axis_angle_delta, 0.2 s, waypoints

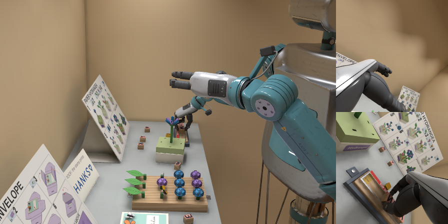R 252 -642 53, -7 -26 -96, 96 -28 1, 10, tips 15 30 124, 15 66 125, 6 44 63. L 496 131 498, -19 -97 -13, -98 19 1, 96, tips 15 12 123, 21 -106 124, 4 -106 125. Base. Camera 825 931 705, -29 -90 -32, -96 29 4

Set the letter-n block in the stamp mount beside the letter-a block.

right position: -0.1 -0.6 0.1; gripper: 0.0; thumb: 0.1 1.3 -0.4; index: 0.2 -1.4 -0.4; middle: 0.0 0.0 0.0
left position: 0.0 0.0 0.0
base: 0.0 0.0 0.0
